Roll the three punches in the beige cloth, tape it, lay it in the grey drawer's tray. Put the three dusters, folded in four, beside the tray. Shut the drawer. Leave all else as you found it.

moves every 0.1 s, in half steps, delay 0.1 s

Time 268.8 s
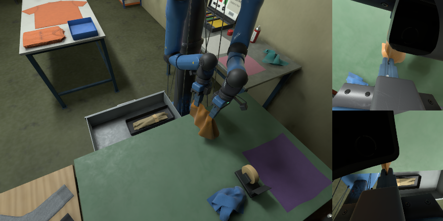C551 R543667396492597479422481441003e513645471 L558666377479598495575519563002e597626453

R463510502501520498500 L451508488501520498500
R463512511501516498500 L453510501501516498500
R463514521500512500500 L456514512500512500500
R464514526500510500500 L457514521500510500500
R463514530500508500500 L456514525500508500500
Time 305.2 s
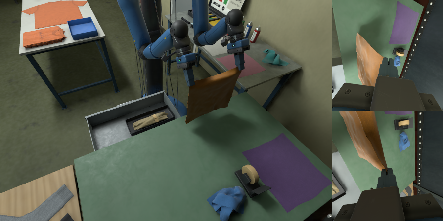C551 R531630393526579444533438428002e476637470 L595630422525579444533438428002e560638510

hold
hold
hold
hold
hold
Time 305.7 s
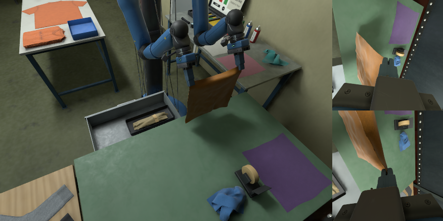C551 R531630393526579444533438428002e476637470 L595630422525579444533438428002e560638510

hold
B502506500
B505519500
R504500501 B508534500
B511546500
B514553500
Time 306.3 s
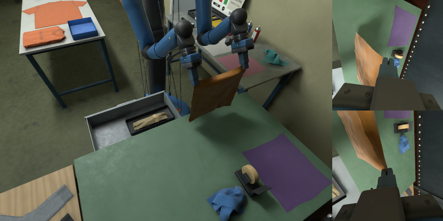C551 R539630394527579444532438428002e483637472 L603630423526579444532438428002e567638512

B514556500
B513553500
L494498498 B511545500
B509533500
B505519499
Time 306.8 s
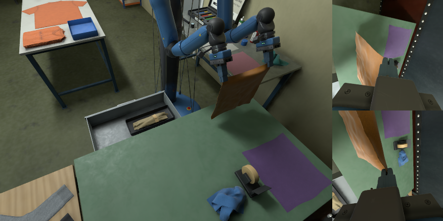C551 R571630401525579444533438429002e512637477 L635631430525579444533439428002e596638517

B502505499
B504499497
B509500494
B514503490
B519505487
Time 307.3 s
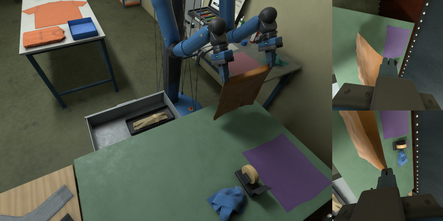C551 R570630398525578443531438428002e517637476 L634630426525578443531438428002e602638516

B524506485
B528507482
B531507480
B532507478
B533506477
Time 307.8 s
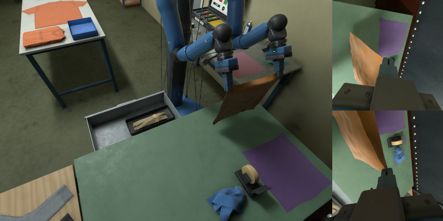C551 R571630384521579442527438426002e521637466 L637631408521579442527438426002e608638500

B533505477
B532506478
B531506479
B529506480
B525505483
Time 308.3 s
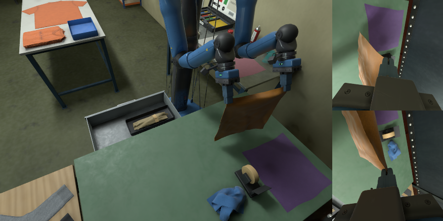C551 R567630366516579441521438424002e524637453 L634631384516579440521438424002e614638479

B521505486
B517503488
B512502491
B507501495
hold
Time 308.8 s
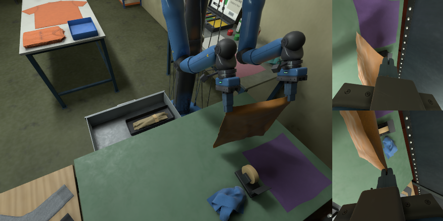C551 R564631356513579440517439423002e526637444 L632631371513579440517439423002e617638465

hold
hold
hold
hold
hold
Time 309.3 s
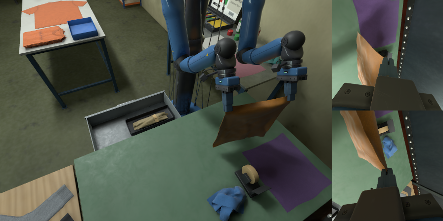C551 R564630357513579440517438423002e526637444 L632630372513579440517438423002e617638465

hold
hold
hold
hold
hold
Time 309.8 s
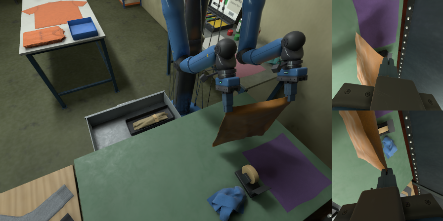C551 R564630356513579440517438423002e526637443 L632630371513579440517438423002e617638465

hold
hold
hold
hold
hold
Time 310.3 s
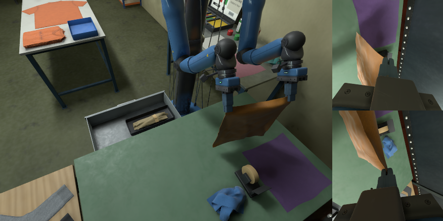C551 R564630356513579440517438423002e526637443 L632631371513579440517438423002e617638465

hold
hold
hold
hold
hold
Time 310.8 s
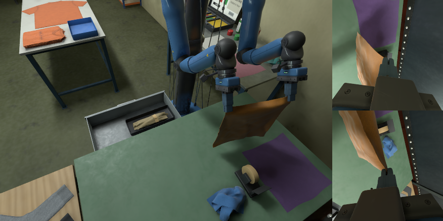C551 R564630356513579440517438423002e526637443 L632630371513579440517438423002e617638465

hold
hold
hold
hold
hold
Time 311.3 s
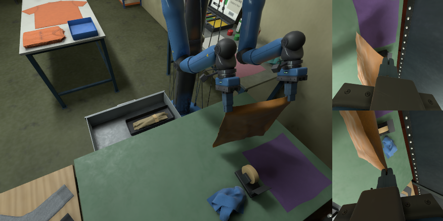C551 R564630356513579440517438423002e526637443 L632630371513579440517438423002e617638465

hold
hold
R509500491500498500500 L508500499500496500500
R520502480500494500500 L517502496500494500500
R532504467498490500500 L525504493498490500500
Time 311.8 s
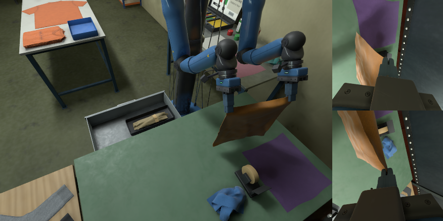C551 R565630355514579440518438423002e526637443 L633631371514579440518438423002e617638465

R539506458498486500500 L531506491498486498500
R543506455498486498500 L535508490498486498500
R543506455498486498500 L535506490498486498500
R543506457496484498500 L535504492498484500500
R539506460496486500500 L533506496498484500500
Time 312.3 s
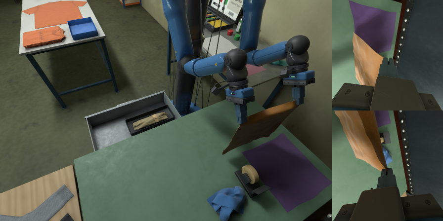C551 R576632343522578441527437427002e530633436 L642632368522578441527437427002e618638464

R524516481500490500500 L519516506498490500500
R507526505502494500500 L506528519502494500500
R491536525502498500500 L492536533504496500500
R482540538504500502500 L481540540504498500500
R479542544504500502500 L479542544
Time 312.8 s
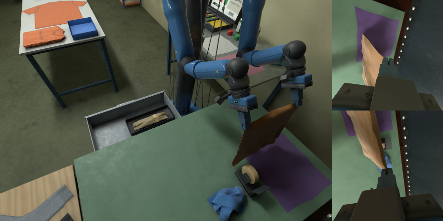C551 R580640342526578443532438429002e530632435 L645640372526578443533438429002e618640468

R479542542504500502500 L481542542504500502500
R479542542 L481542542
R481542540502500502500 L481542540504500500500
R481542540502500502500 L481542542
R479542542 L481542542502500500500
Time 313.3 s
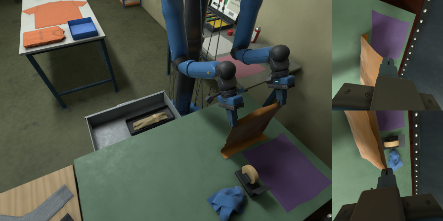C551 R574651354525580445533440427002e524639447 L639651384525580445533440427002e614644483

R479542544504500500500 L481542542502500502500
R481542542 L479542542
R481542540502500502500 L481542542504500500500
R479542540502500502500 L481542542504500500500
R479542542 L481542542
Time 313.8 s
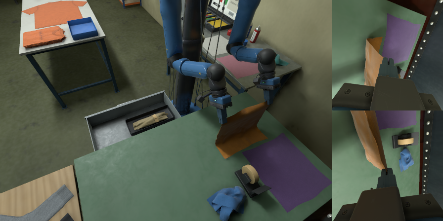C551 R569663366524581447534442426002e517643459 L634663395525581447534442426002e612646498

R479542542504500502500 L481542542502500502500
R481542542 L481542542
R481542542 L481542542504500500500
R479542540 L481542540
R479540540 L481542540
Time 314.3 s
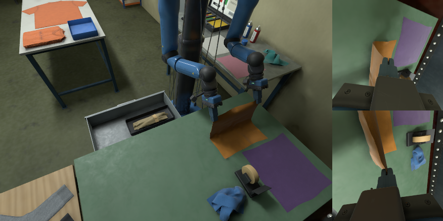C551 R564675377524582449534443425002e510646472 L629675407524583449534444425002e611645513

R481540540 L481542540498500500500
R481542540498500500500 L481540542
R481542542 L481540542496500500500
R479540542496500498500 L481542540
R479540540496500498500 L481542540496500498500
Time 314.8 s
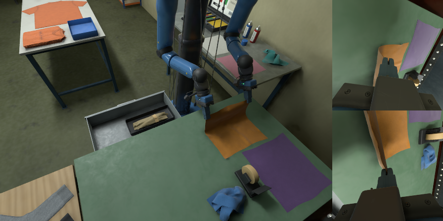C551 R559686388524582448534442426002e502645484 L624686418524581447534442426002e613642528

R481542540 L481540540
R481542540496500500500 L481540540498500498500
R481540540 L481540540496498500500
R481540540496500498500 L481542542496500500500
R479540540494500497500 L481540542496500498500
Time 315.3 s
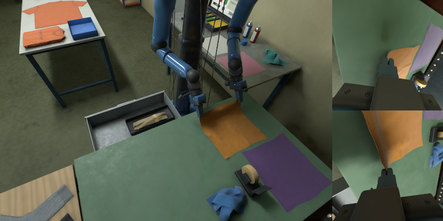C551 R554697399525579445533439428002e493643496 L618697429526579444533439428002e619638538

R479538542492500497500 L481538540494500497500
R481536542492500497500 L481536540492500497500
R484530532494500497500 L484530532492500497500
R489522523496500498500 L489520523494500497500
R495510511 L495510511
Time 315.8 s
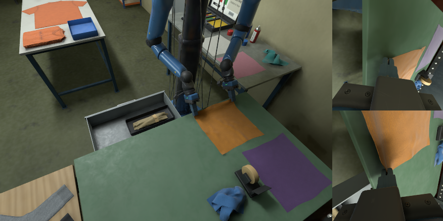C551 R549707410528575440531434432002e485639504 L614707439528575439531433432002e632634540

hold
L500500500
hold
R500500500498500500514 L500500500500500500514
hold
R500500500500500500500
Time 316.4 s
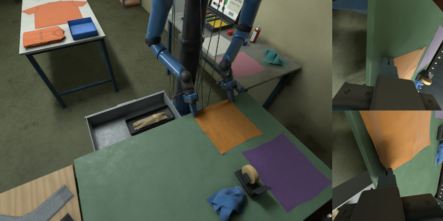C551 R548708411528574439531433432002e484638505 L613708440528574439531433433002e635634539

hold
hold
hold
hold
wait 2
R495498506504500502500 L497498508504500502500
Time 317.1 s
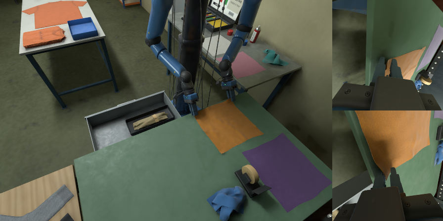C551 R549707411528574439531433432016e484638505 L613708440528574439531433433015e635634539

R490494513509500505500 L494494517509500505500
R486486521515500508500 L491486525517500508500
R483476524521502508500 L491476529523498511500
R488462517525502511500 L494462521527498511500
R498450504527500513500 L499450506527500513500
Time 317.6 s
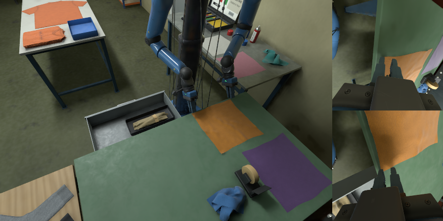C551 R545704415523583450534445424016e483638506 L612703446523584451535445424016e635633542

R512458481527498513500 L506460481527500513500
R523482458525500511500 L515482455525500511500
R530498445523500511500 L521498440523500511500
R533500441523500511506 L523502438523500511506
R533498443525500511500 L523500440523502511500
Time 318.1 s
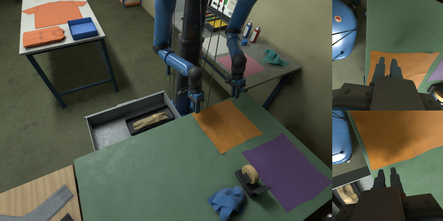C551 R550697407513595471539468414016e496644493 L615697437513595472540469414016e616639535

R532498447523500511512 L523498442523502511512
R532504449521500510500 L520504444521500508500
R530512449519500510506 L520512444519500508516
R528518447515500508500 L520520444517500508500
R528524447513500506506 L520524444515500506506
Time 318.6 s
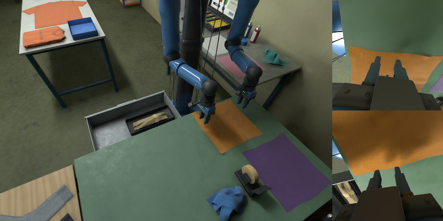C551 R558699392504599491541490410034e513645467 L621699421504600491541490409034e611646508

R525522455513500506500 L516522451511500505500
R518516468509500505500 L512516465507500505500
R510508481504500502500 L508510481506498503500
L503502494
hold
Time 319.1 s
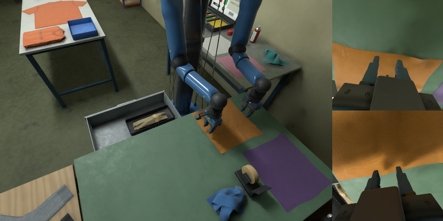C551 R563704383500600500542500409040e522641452 L624704411500600501542501409040e613645490

hold
R500500500 L498500500
R502506498 L498506496
R502514498502500500500 L498512496
R502520498 L496520496498502500500
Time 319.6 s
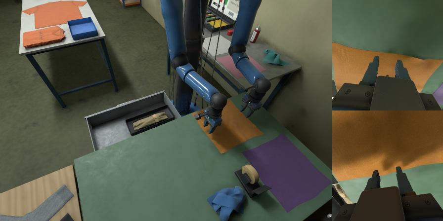C551 R564704383500600499542499409040e522641452 L624704410500600500542500409040e613645490

R502524496 L496524496
R502520498 L496520496
R500514500 L496514496
R500508500
L500502502
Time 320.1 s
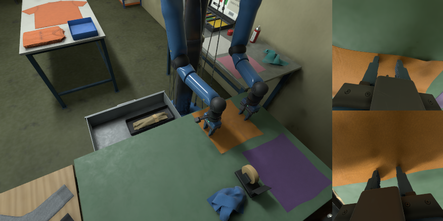C551 R564710382500600500542500409040e523640450 L623710409500600500541500409040e613645489

hold
hold
R500500500 L500500500
R500502500 L500502500
R500502500
R500504500 L500502500
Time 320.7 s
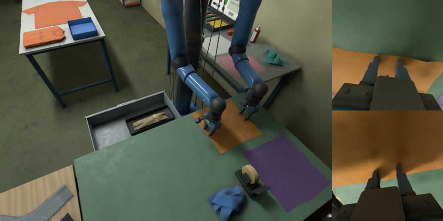C551 R564710382500600500542500409040e523640450 L623710409500600500541500409040e613645489

R500504500 L500504500
hold
R500504500500500500494 L500504500500500500494
R500506500
L500506500500500500493
L500506500500500500504
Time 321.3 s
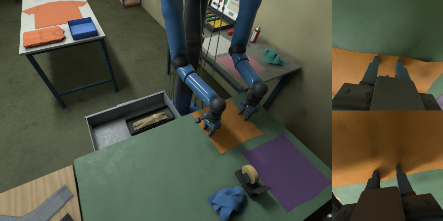C551 R564710382500600500542500409040e523640450 L623710409500600500541500409040e613645489

hold
hold
R500508500502500500495 L500506500500500500496
hold
R500506500
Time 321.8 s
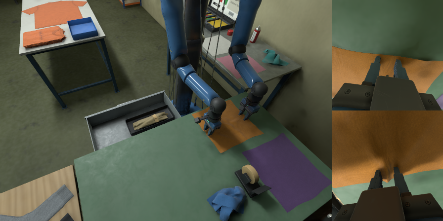C551 R564710382500600500542500409029e523640449 L623710409500600500541500409034e613645488

hold
hold
hold
R500506500500500500496 L500506500500500500495
hold
hold
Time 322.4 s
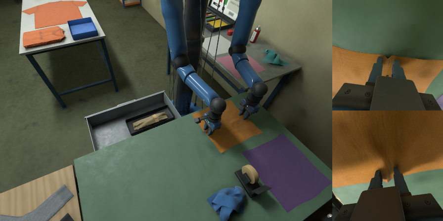C551 R564710382500600500542500409029e523640449 L623710409500600500541500409025e613645488

hold
R498506502502500500494 L500506500500500500495
hold
R500506500500500500496 L502506500500500500494
hold
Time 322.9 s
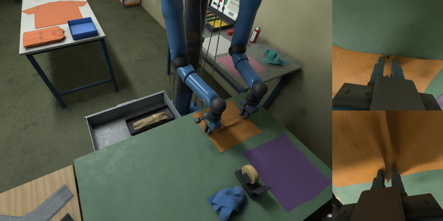C551 R564710382500600500542500409020e523640449 L623710409500600500541499409021e613645489

R500508500500500500495 L500506500500500500496
hold
R498506502
hold
hold
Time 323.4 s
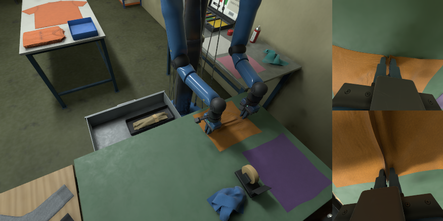C551 R564710382500600499542499409011e523640450 L623710409500600499541499409011e613645489

R500506500502500500494 L500506500500500500494
R500506500502500500494 L500506500500500500494
L502506500
hold
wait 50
R498496500 L502496502
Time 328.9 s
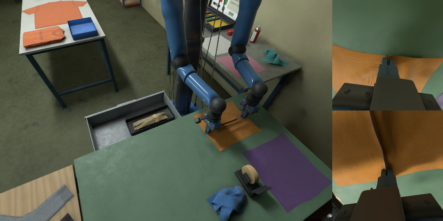C551 R564710382500600500542500409003e523640449 L623710409500600499541499409004e613645489

R498486500 L502484502
R500470500 L502470500
R498456502 L500458500502498500500
R498452502 L500452502
R498452500 L502452500
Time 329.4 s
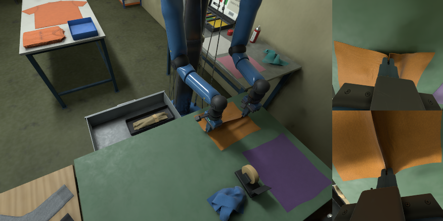C551 R564704382500600500542500409003e523640450 L623704409500600500542500409003e613645489

R498454500498502500500 L502454498498502498500
R496454500496502500500 L500454496496502498500
R494454501494504497500 L500454496494504497500
R494454501492504497500 L503454494492504497500
R494454503492504497500 L502454496493504495500
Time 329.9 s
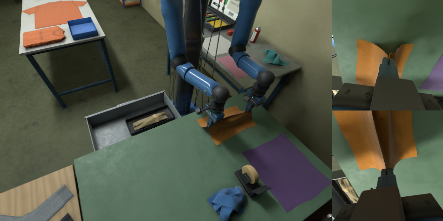C551 R563691382501600497540497408003e521641452 L623691408501600497540497409003e613645489

R494454503492504497500 L501454494493504495500
R494454501490504497500 L501454494492504497500
R492454501492506497500 L501454492492506497500
R489458505492510499500 L499458488493510495500
R485460508492514499500 L498460480493514495500
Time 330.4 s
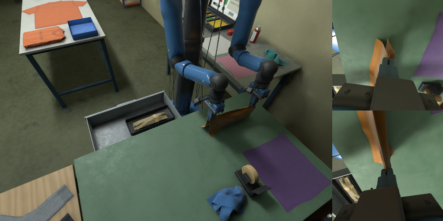C551 R562678383505599489536488407003e520642455 L623678407504599489536488408003e613645489

R480462514490520499500 L497464473492518497500
R478466518492522499500 L495466469492522497500
R480474516494520499500 L495472471494520497500
R485482512494514499500 L496480479496514498500
R491492507496508500500 L499490488
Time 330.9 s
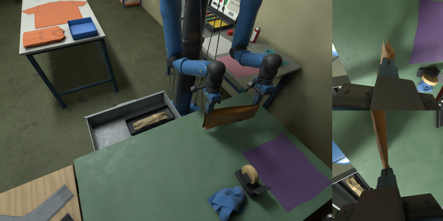C551 R557669387504598481520481404003e517644460 L622669400504598481520481404003e613644484

L500498496498502500500
hold
hold
hold
hold
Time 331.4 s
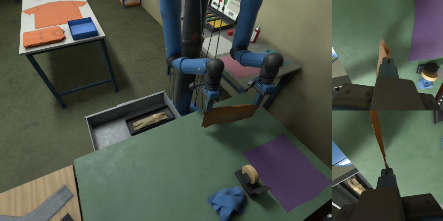C551 R556667388504598479516479404003e516644461 L622667399503598480517479404003e613644483

hold
hold
hold
hold
hold
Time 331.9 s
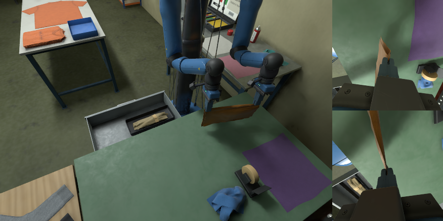C551 R556667388504598479517479404003e516644461 L622667399503598480517479404003e613644483

hold
hold
hold
hold
hold
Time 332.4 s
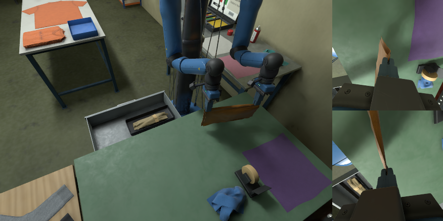C551 R556667388504598479517479404003e516644461 L622667399503598480517479404003e613644483

hold
hold
hold
hold
hold
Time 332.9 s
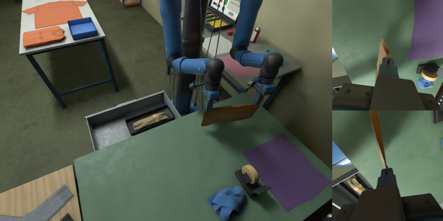C551 R556667388504598479517479404003e516644461 L622667399503598480517479404003e613644483

hold
L500500498
R492500503500506500500 L495500491500506498500
R485500508500512498500 L486500484500512496500
R478500514500518498500 L475500475500518496500
R474498517500524498500 L466498466498522496500
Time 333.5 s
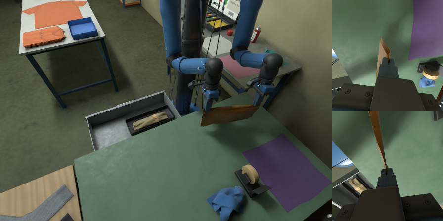C551 R555667388504598479512479403003e515644463 L620667397503598480512479403003e613644481

R472496519498526496500 L462498463498524496500
R473496521498526496500 L462496463500526496500
R473498521500526496500 L462496463500526496500
R473498521500524496500 L464496464498526496500
R474496519498524496500 L464498464498526496500
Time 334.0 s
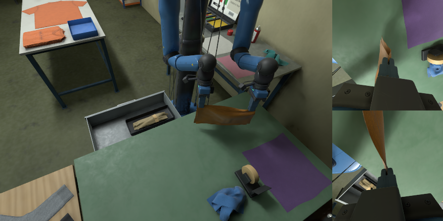C551 R547667394502598478488478403003e511645469 L610667387503598479489479403003e611641473

R472496519498526496500 L464498466498526498500
R471498521500526496500 L462496463498526498500
R473498521500526496500 L462496463498526496500
R473498521498526496500 L462496463498526496500
R471498521498524496500 L464498466500524496500
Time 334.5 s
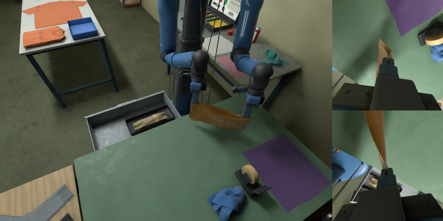C551 R540666399501597477464479409003e507646476 L600666377501597477465479409003e608638464

R474498517500524496500 L459500467500524498500
R478502514500524498500 L457502469500524498500
R483504512500524500500 L453504470500524498500
R485506510502522500500 L451506470500522498500
R485508508502522498500 L449508472500522500500
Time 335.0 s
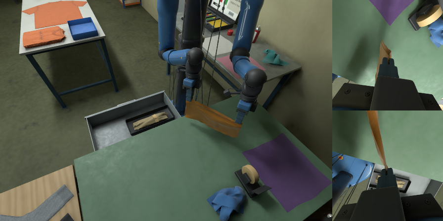C551 R534666404498597476444479420003e504646482 L588667368498598478444481419003e603634456

R485508508500522498500 L449508472500522500500
R485508508500522500500 L449508474500522500500
R485508508500522500500 L449508474500522500500
R485508508500522500500 L447508474500522500500
R485508508502522498500 L449506474500522500500
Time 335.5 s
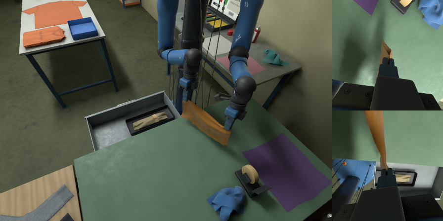C551 R530669406494597478428481433003e503645485 L574669361494598480428482433003e598628448

R487508509502522498500 L449506474500524500500
R487508509500522500500 L449508472500524498500
R485508508500522500500 L449508474500522498500
R485508508500522500500 L450508476500520500500
R491510509500520500500 L458510479500520502500
